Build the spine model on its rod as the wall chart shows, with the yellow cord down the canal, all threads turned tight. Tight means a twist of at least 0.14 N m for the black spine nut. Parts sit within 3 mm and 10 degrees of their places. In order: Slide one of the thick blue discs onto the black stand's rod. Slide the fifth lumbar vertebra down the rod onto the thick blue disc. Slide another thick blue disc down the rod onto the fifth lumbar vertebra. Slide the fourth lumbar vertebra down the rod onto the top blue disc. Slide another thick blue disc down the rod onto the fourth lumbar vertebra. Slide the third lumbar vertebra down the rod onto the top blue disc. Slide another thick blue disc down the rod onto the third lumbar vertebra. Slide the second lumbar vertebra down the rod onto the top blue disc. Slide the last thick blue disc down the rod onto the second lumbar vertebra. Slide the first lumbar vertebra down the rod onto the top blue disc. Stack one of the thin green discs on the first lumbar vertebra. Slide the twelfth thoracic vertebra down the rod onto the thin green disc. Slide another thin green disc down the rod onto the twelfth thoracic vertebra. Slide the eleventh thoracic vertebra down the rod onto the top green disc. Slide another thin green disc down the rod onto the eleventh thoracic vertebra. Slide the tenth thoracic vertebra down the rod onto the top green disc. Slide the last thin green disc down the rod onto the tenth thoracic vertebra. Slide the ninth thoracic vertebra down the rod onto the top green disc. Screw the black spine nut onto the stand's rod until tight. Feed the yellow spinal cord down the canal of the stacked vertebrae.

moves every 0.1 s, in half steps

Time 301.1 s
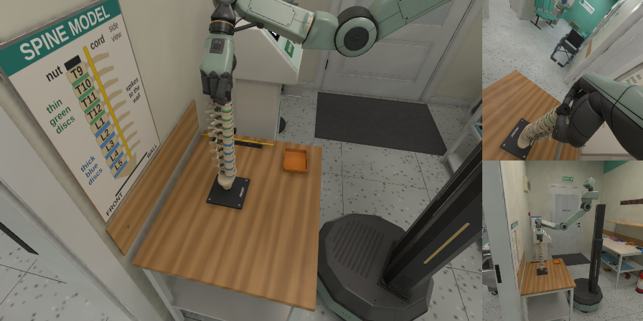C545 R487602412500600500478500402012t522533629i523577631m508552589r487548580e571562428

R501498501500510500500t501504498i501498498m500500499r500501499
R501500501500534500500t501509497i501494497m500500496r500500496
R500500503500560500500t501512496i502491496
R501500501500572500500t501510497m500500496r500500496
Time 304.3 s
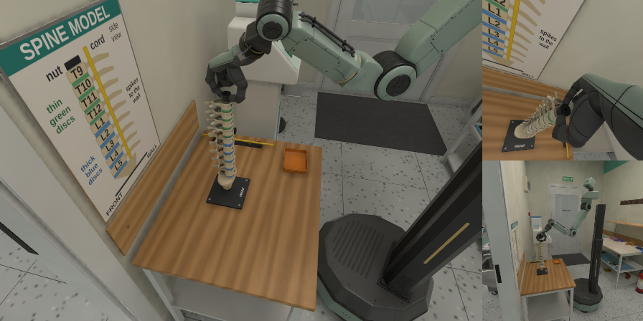C545 R488601412500600500418500558014t522534629i524579631m508554575r486552567e592582407

R497500503500420500500
R497500503499422501500m500499502r500499502
R499502501497424500500m500499506r500498505
R499500501499424499500m500499506r500498505
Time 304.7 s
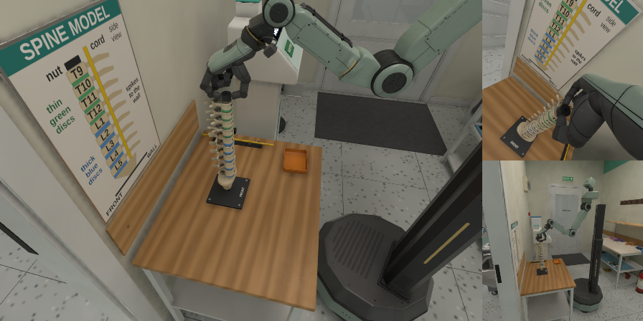C545 R488602412500600500400500502014t522533628i524579630m508553578r486551569e595584415

R497500500499422499500t501501501
R497502500497422500500
R497500500497422500500m500499504r500499503
R499498499499420499500r500499504
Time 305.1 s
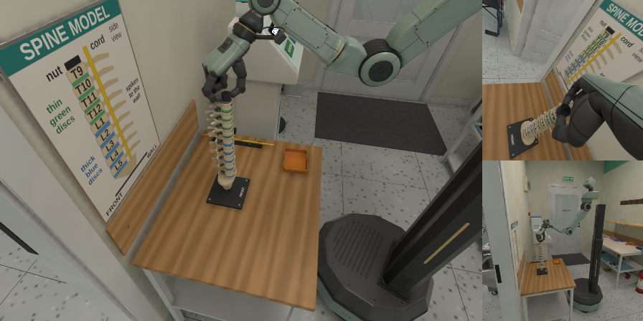C545 R487602412500600500416500445014t523534629i524579630m508553582r486550573e588579422

R499498499499420499500
R499500499497422500500t499500499
R497500500497426500500
R499498499499432499500i499499500m500500504r500499504
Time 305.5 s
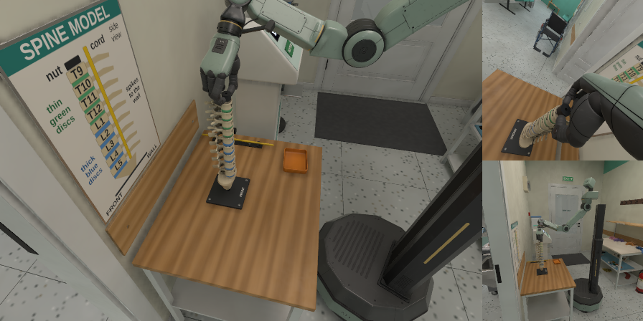C545 R487602412500600500461499408013t522534628i524579630m508552585r486549576e576568427

R500496500499460499500i500496500
R501498499499490499500
R503500500501504499500i500496500
R501498501500510500500t501504499i500498499r500500499
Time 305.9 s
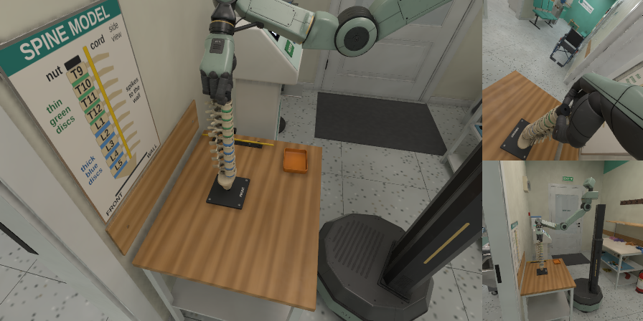C545 R487601412500600500477500403012t522533628i523577630m508552589r487548580e571563428

R501500501500534500500t501508498i501494497m500500497r500500497
R501500501500560500500t502511496i502491495m500500496r500500496
R501500501500572500500t501509497
R503500500500576500500t501510497i501490496m500500496r500500496
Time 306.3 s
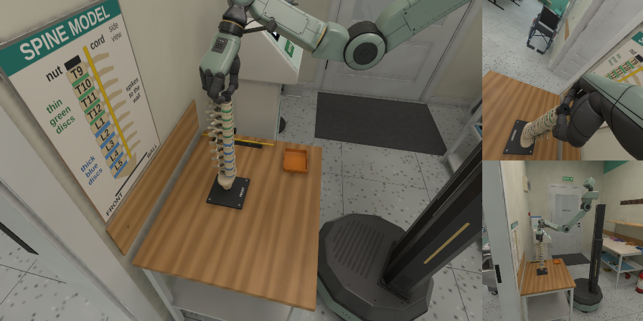C545 R487602412501600499441500419009t522536628i524576630m508552585r487548576e580572426

R503500500501580501500i501490496m500500496
R503500500501580501500m500500496r500500497
R501500499500576500500m500500496r500501497
R501500499500574500500
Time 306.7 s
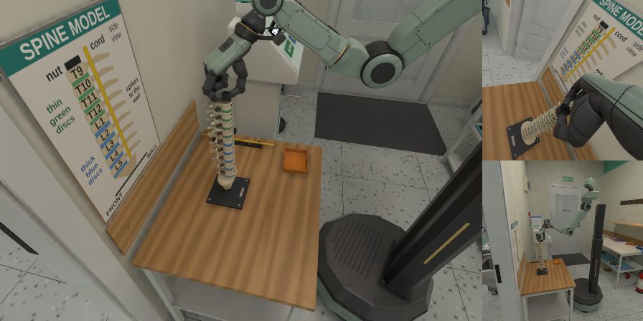C545 R488601413500600499405500467009t522536628i523576630m508552581r487548572e591582420

R501500499501574501500m500500496r500501497
R501500499503576500500
R501500499503576500500t502510496m500501498r500501497
R500500497501574499500
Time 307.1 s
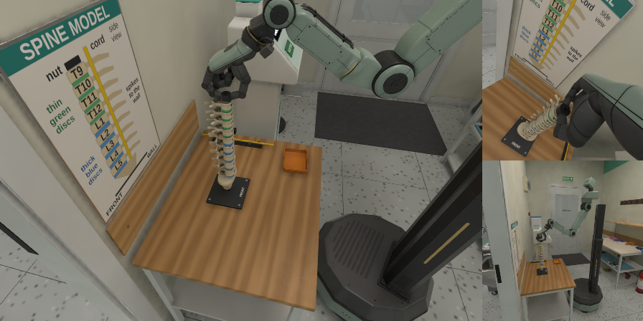C545 R488601413499600499403500525009t522536628i523576630m508552577r486550569e595584412

R500500497501576499500m500502499r500502498
R500500497501578499500
R500500497501580499500
R500500497501582499500
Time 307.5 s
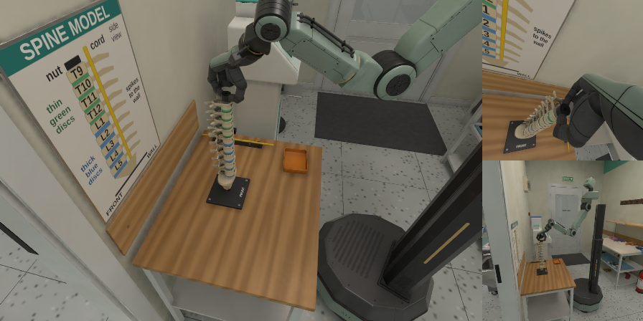C545 R489602412499600499434500575010t522536628i523576630m508554576r486551567e590580404

R499500499501582499500
R499500499501568499500
R499500499501536499500
hold
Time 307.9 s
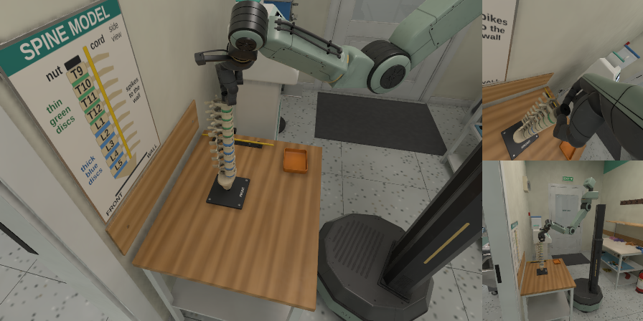C545 R489602412498600500476499597010t522536628i523576630m508554576r486551567e581573399

hold
R497500500500502497500t502508497i502492497
R497500500501498499500t501504499i501496499
R497500500500466500500t500499500i500501500
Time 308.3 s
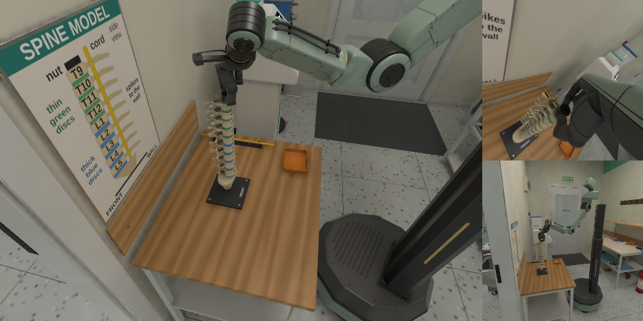C545 R489602412499600501476499597010t522536628i524576630m508554576r486551567e580572399

R497500503499432499500
R497500503500420500500t500499500
R500500503500418500500t500499500i500500499
R500502503500420500500t500499500i500501500
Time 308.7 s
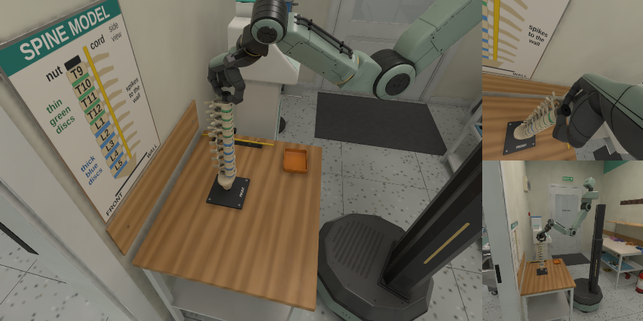C545 R488601412500600500428500569013t522534629i523578631m508554576r486551567e590581405

R500502503499422501500
R500500503499422501500t499499499i500501500
R497500503499422501500
R497500503499422499500m500500501r500500501
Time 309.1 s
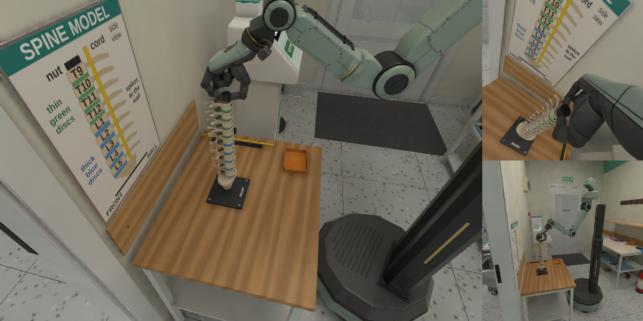C545 R488601412499600500401499516015t521533628i523579630m508554576r486551567e595584413

R499500501499422499500m500499505r500498505
R499500501497424500500t501501501
R499500501497424500500m500499504
R497500500497422500500
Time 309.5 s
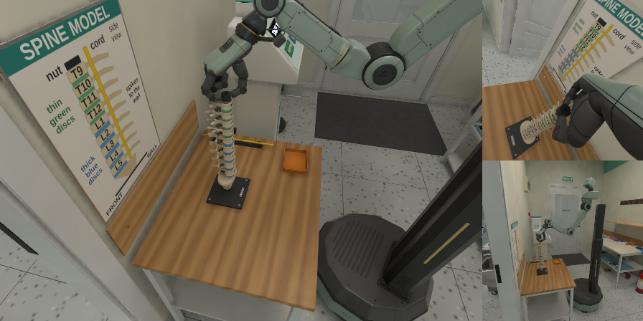C545 R488602412500600500409500459014t522533629i523579630m508553581r487549572e590581420

R497500500497420500500
R499500499499420499500
R499498499499424499500
R499498499499426499500t499500499
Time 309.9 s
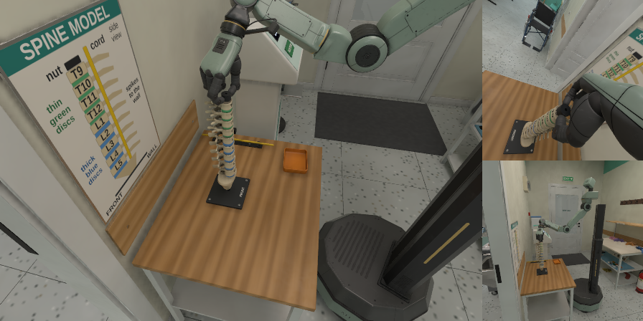C545 R487602412500600500449500414014t522533629i523579630m508553581r486549572e579571426

R499498499499432499500i500498500m500499508r500499508
R500498500497460500500i500495500
R501498499499492501500t501500500
R503498500500504500500t501502500i500499499r500500501
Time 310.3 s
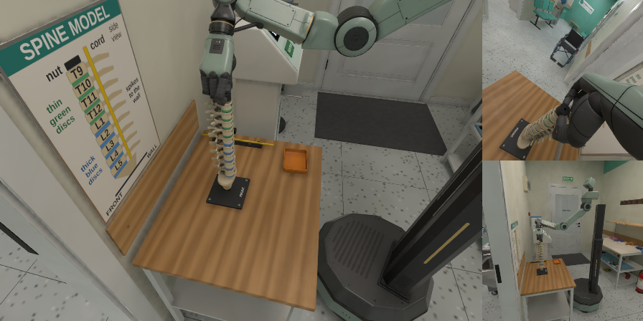C545 R487602412500600499477499403012t522533628i523576631m508552589r487548580e572563428

R503498500501510499500t501506499i501496498m500501498r500500497
R501500501500534500500t501510497i502493496m500500496
R500502503500560500500t501511496i502491496r500500496
R503500503500572500500t501511496i501490496m500500496r500500496
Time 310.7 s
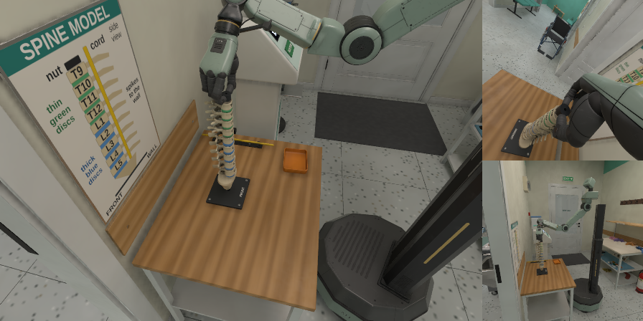C545 R487601412500600500453500412009t522536628i524576630m508552586r487548577e577569427

R504500502500578500500m500500496
R503502500500580500500m500500496r500500497
R503502500500578500500m500500496r500501497
R503502500501576501500
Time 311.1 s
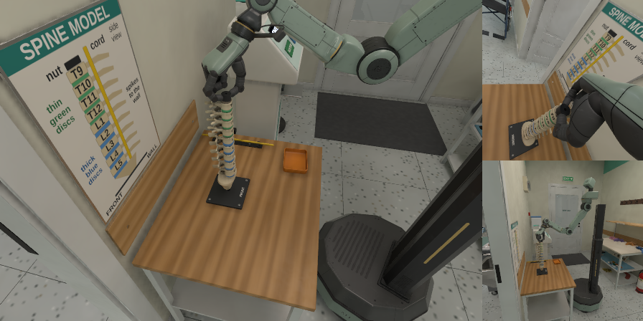C545 R488601413500600499411500454009t522536628i523576630m508552581r487549572e589580421

R501502499501576501500m500500496r500501497
R501502499501576499500
R501502499501576499500m500501497r500501497
R501502499501576499500
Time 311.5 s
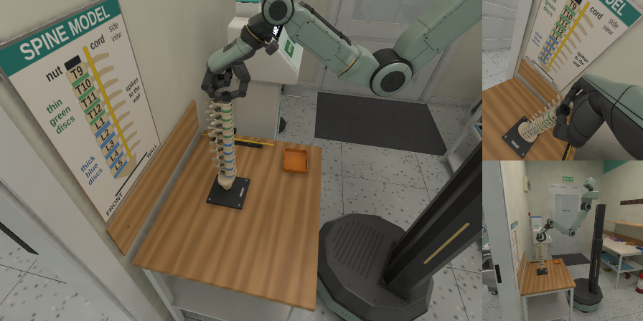C545 R488601413499600499401500511009t522536628i523576630m508553577r487550569e595584414

R501502499501574499500
R501502499501576499500m500501499r500501499
R501502499501578499500
R500502497501580499500
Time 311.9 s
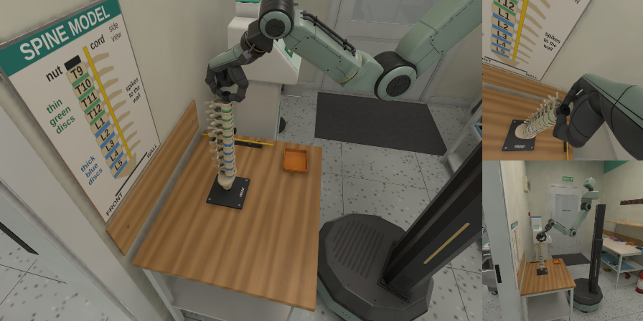C545 R488601413499600499423500564010t522536628i524576630m508554575r486551567e592582406

R500502497501582499500
R500502497501582499500
R500500497501568499500
R499500499500536497500
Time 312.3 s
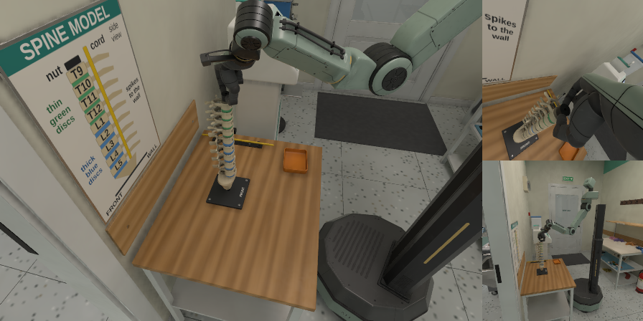C545 R489602412498600500472499596010t522536628i523576630m508554575r486551567e582574400

R499500499500510497500
hold
hold
hold
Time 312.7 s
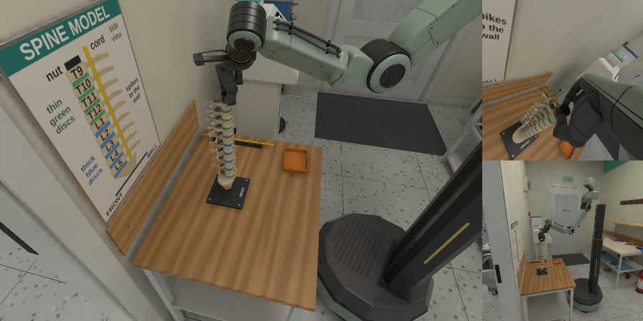C545 R489602412499600501476499597010t522536628i523576630m508554575r486551567e580572399

R499500499500502500500t501509496i502491496
R497500500500498500500t501504499i501496499
R499500501499468499500t500499500i500499500
R499502501499436499500i500501500
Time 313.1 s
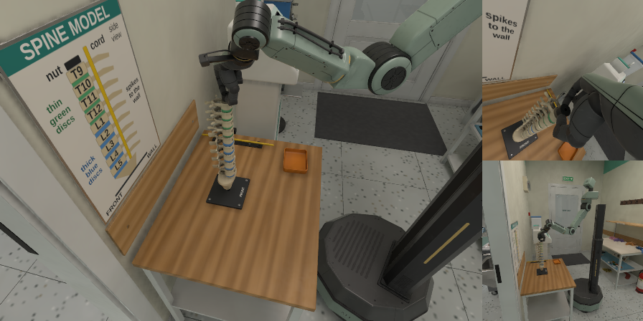C545 R488601412500600500460500592011t522535628i523577631m508554575r486551567e582574400

R499502501500424500500t500499500
R500500503500420500500t500499500i500501500
R500500503499420501500t500498500i500501500
R498500504499422501500i500501499
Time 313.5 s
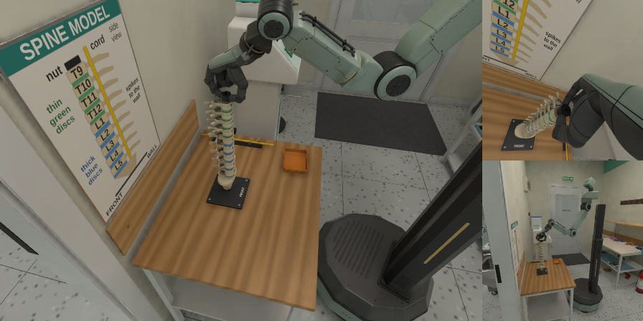C545 R488602412500600500415500552014t522533629i523579631m508554575r486551567e592582407

R498500504499422501500
R499500501499422501500
R499502501497424500500
R499500501497424500500m500499506r500498505
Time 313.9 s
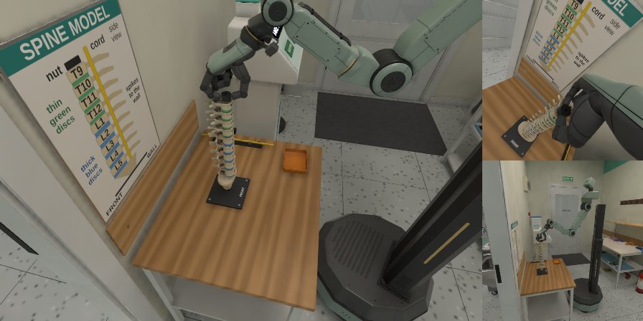C545 R488602412500600500400500496015t522533628i523579630m508554575r486551567e594584414

R499500501499424501500m500499507r500499506
R499500501499424501500m500500507r500499506
R499500501499422499500t500501500m500499504r500499504
R499500501499420499500
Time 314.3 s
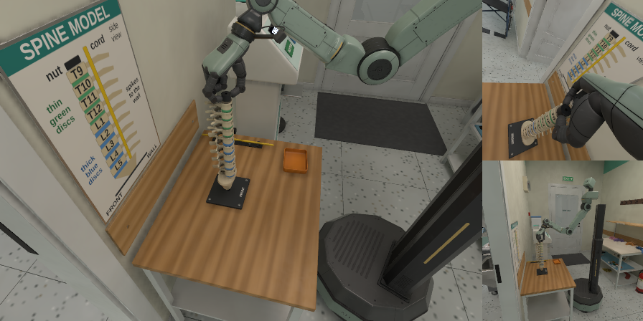C545 R488602412500600501420500440014t522533628i523579630m508553583r487549574e588579422

R497498500499420499500m500499504r500499503
R497498500499422499500m500500504r500500503
R499498499499426499500r500500503
R499498499499432499500t500499500i500499500m500500503r500500503
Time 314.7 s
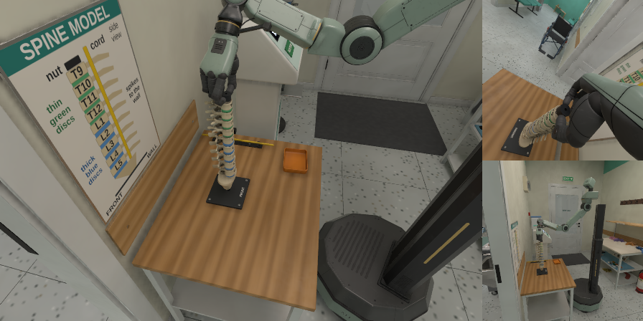C545 R487602412500600500467500406013t522533629i523579630m508552588r487549578e576568427

R500498500499460499500t500499500i500496500
R500498500499490499500
R503500500499504499500t500501500i500501500
R503498500500510500500t500504499i500499499m500500499r500500499
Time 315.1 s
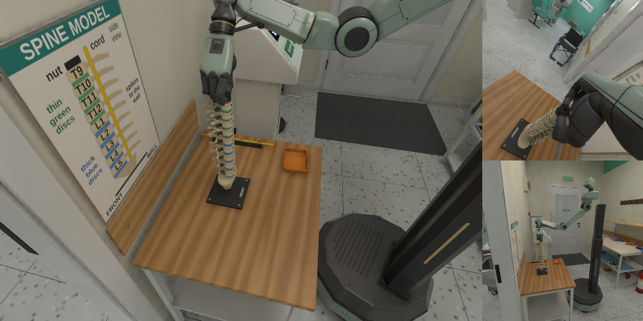C545 R487602412500600500475500403013t522533629i523577630m508552589r487549579e571563428

R501500501500534500500t501508498i501495498m500500497r500500497
R500502503500560500500t501511496i502490496m500500496r500500496
R501500501500572500500t501510496m500500496
R503500500500578500500t501510496i502490496m500500496r500500497
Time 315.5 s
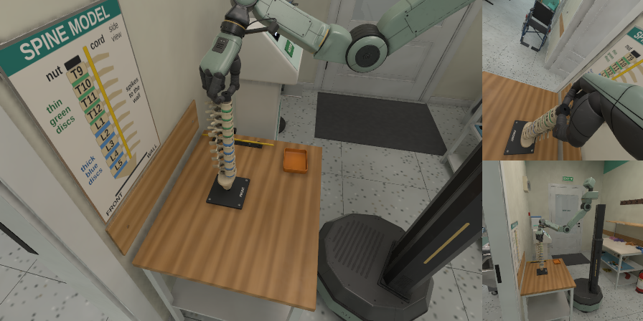C545 R487602412501600499435500424009t522536628i524576630m508552585r487549576e580572426

R503500500500580500500m500500496r500500497
R503500500501578501500i501490496m500500496r500500497
R503500500501576501500m500500496r500501497
R501500499501576501500m500500496r500501497
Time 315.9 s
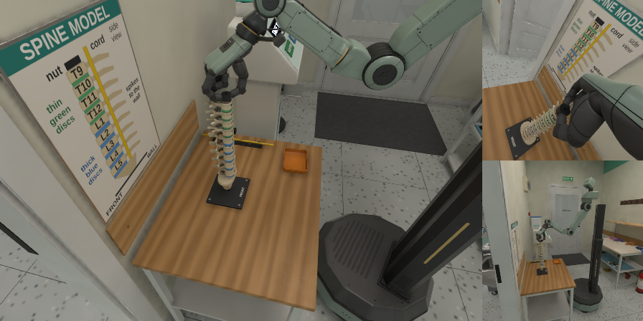C545 R488602413500600499403499474009t522536628i524576630m508552580r487549572e591582420

R501500499501576499500
R501500499501576499500m500501497r500501497
R501502499503576500500
R503500497503574500500
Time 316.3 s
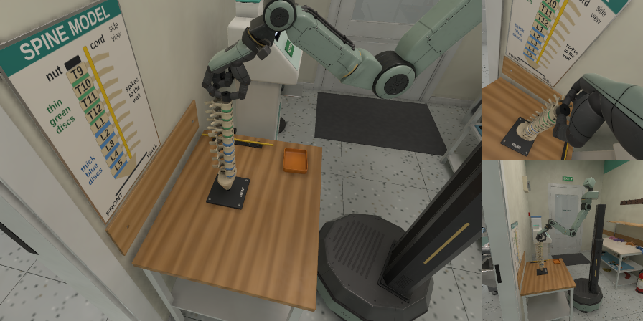C545 R488602413499600499405499532009t522536628i524576630m508553576r487550569e595584412

R500500497501574499500m500501499r500501498
R500502497501578499500
R500500497501582499500
R500500497501582499500
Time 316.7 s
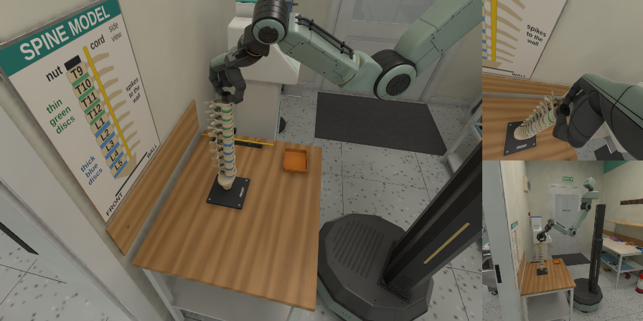C545 R489602412499600500441499580010t522536628i524576630m508554576r487551567e590580404

R499500496500582497500
R499500496500568497500
R499500499501536499500
hold
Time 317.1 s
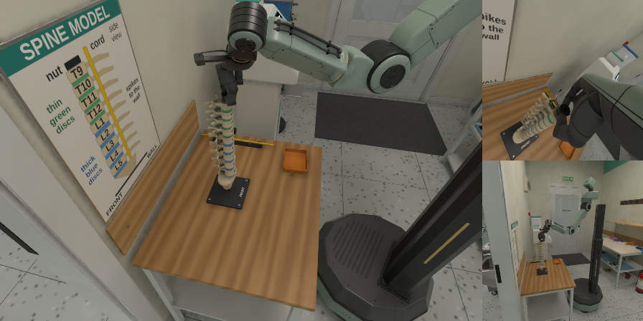C545 R489602412499600501476499597010t522536628i524576630m508554576r487551567e581573399

hold
R497500500499502499500t501508497i501492496
R497500500499498499500t501503499i501496499
R497500500499468499500t500499500i500501500
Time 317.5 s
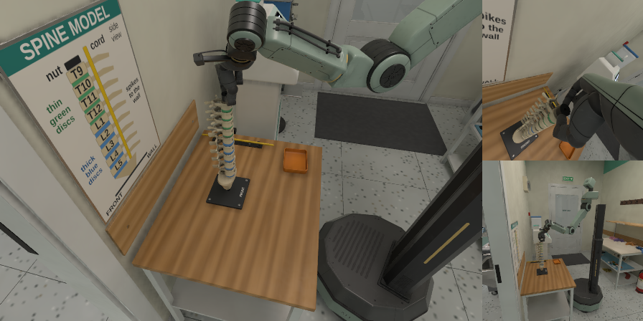C545 R489602412499600500473500596010t522536628i524576630m508554576r487551567e581572399

R497500500500436500500
R499500501500422500500t500499500
R501500504500420500500t500499500i500500499
R500500503500420500500t500498500i500501500
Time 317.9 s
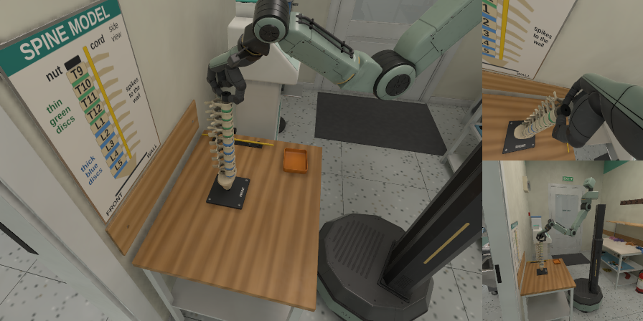C545 R488602412500600500424500565013t522534628i523578630m508554576r487551567e590581405

R500502503500422500500
R497502503499424501500
R497500503497424500500m500500501r500500501
R499500501497422500500t500501500m500499506r500498505
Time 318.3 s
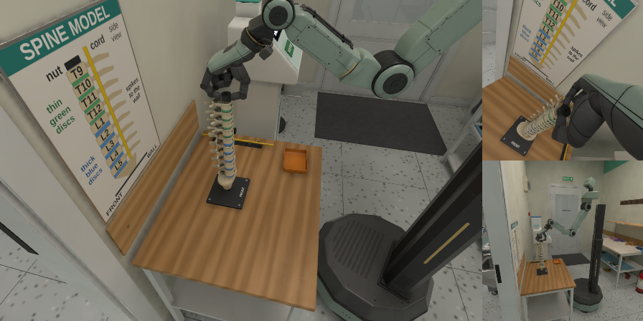C545 R488602412500600500401500510015t522533628i523579630m508554576r487551567e595584412

R499500501499422501500m500499507r500498506
R499500501499424501500m500499506r500498506
R499500501497424500500
R499500501499424499500
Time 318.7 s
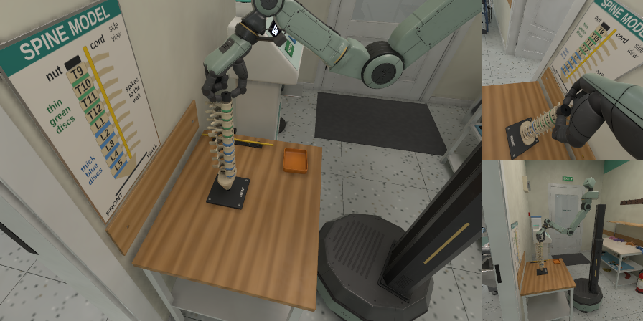C545 R488602412499600500412500453013t522533628i523579630m508553583r487549574e591581420

R497500500499422499500
R497500500499420499500m500500502r500500501
R499500499499422499500
R499498499499424499500r500500501
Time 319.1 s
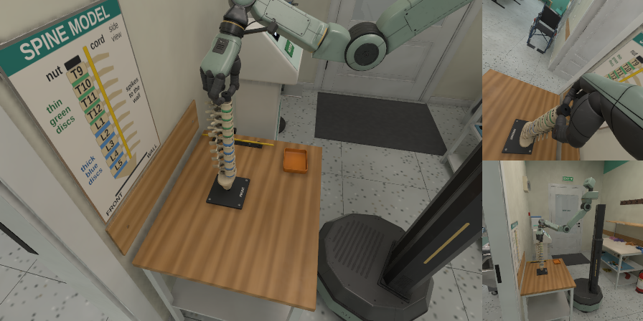C545 R487602412499600500454500411013t523533628i523579630m508553585r487549575e579571426

R499498499499430499500i500498500m500500505r500500505
R500498500499460499500i501495500
Rt500504499i500496499m500500503r500500503
R503498500499504499500t500509498i501493497m500500497r500500497
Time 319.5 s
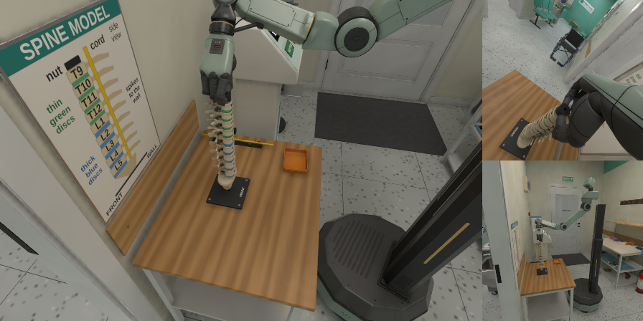C545 R487602412500600500477500403011t522534628i523576631m508553589r487549579e572563428

R503498500499510499500t501512496i502491495
R501500501500534500500m500500496
R501500501500560500500t502511496i502490496m500500496r500500497
R503498500500572500500i501490496m500500496r500500497
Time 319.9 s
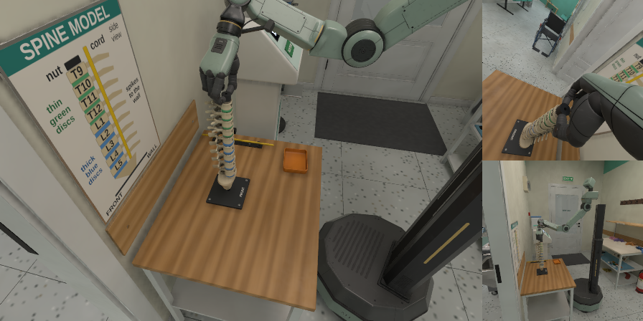C545 R487602412500600499447499415009t522537628i524576630m508553583r487549575e577569427

R503500500500578500500m500500496r500500497
R503500500500580500500m500500496r500501497
R501500499501580501500
R501500499501578501500m500500497r500501497
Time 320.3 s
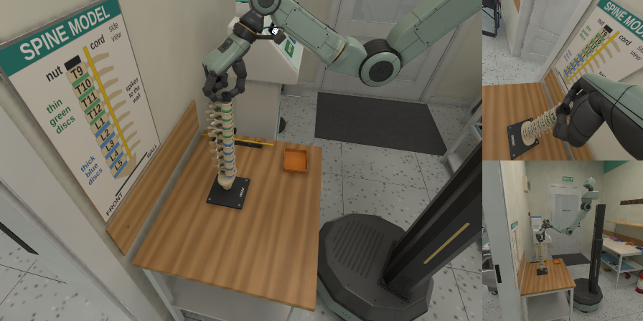C545 R488602413500600499408499461009t522536629i524576631m508553579r487550571e590580421

R501500499500576500500m500501497r500501497
R501500499501576499500
R501500499503576500500
R500500497503574500500r500501498
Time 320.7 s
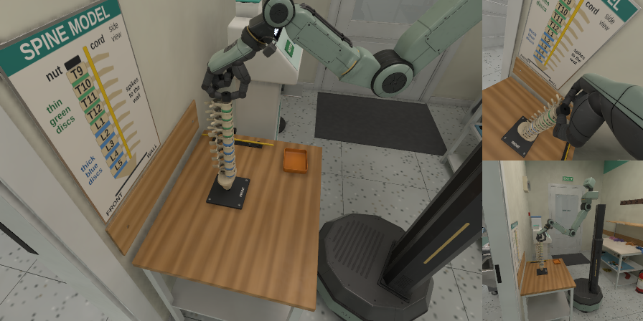C545 R488602413499600499402500518009t522537629i523576631m508554576r487551568e595584414

R500500497501574499500
R500500497500576500500
R500500497503580500500
R500500497501582499500
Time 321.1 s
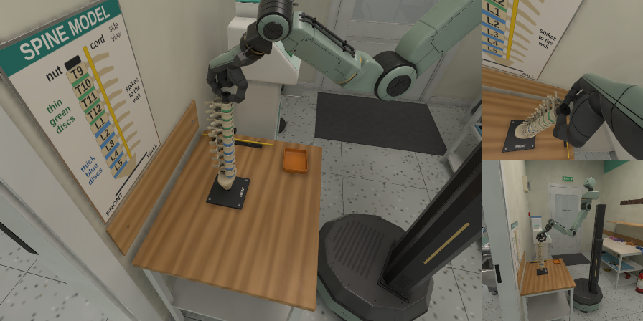C545 R489602412499600499429500570009t522536629i523576630m508554576r487551567e592582406

R499500499501582499500
R497500497501582499500
R499500499501568499500
R499498499501536499500
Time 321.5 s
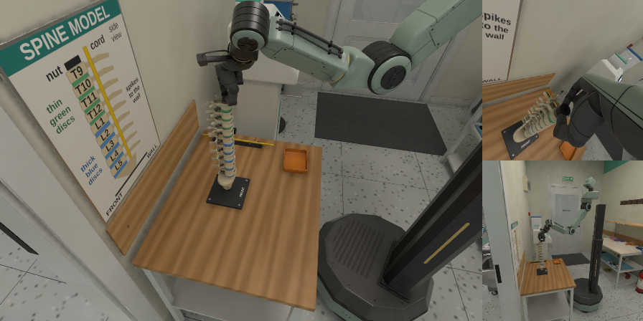C545 R489602412499600500475500597009t522536629i523576630m508554576r487551567e582573400

hold
hold
R497500500500502500500t502509496i502492496
R497500500500498500500t501504499i501496499
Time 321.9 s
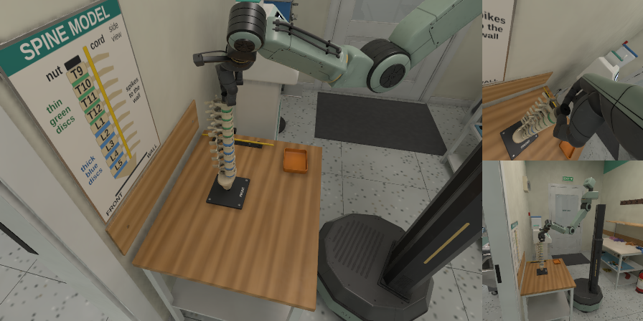C545 R489602412499600500477499597009t522536628i524576631m508554576r487551567e580572399

R497500500500468500500t500499500i499500500
R497500503499436499500i500501500
R497500503500422500500t500499500i500501500
R500500503500420500500t500499500
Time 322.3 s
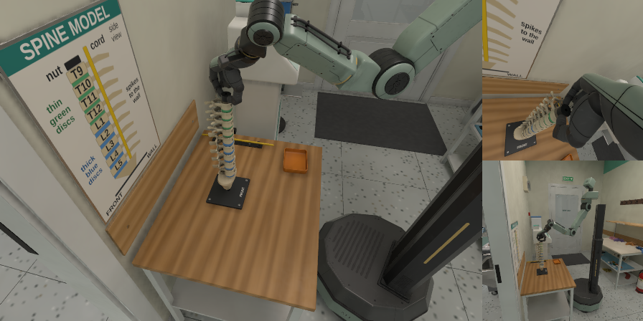C545 R488602412500600500434500576012t522535629i523578631m508554576r487551567e588579403

R500500503500420500500t500498500i500501500
R498500504499422501500i500501499
R497500503499424501500t499499499
R499500501499424501500
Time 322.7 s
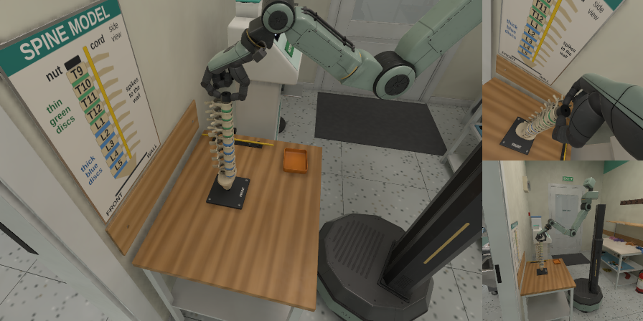C545 R488602412500600500403500525015t522533628i523579630m508554576r487551567e594584410

R499502501499422501500
R499500501497422500500
R499500501499424499500
R499500501499424499500
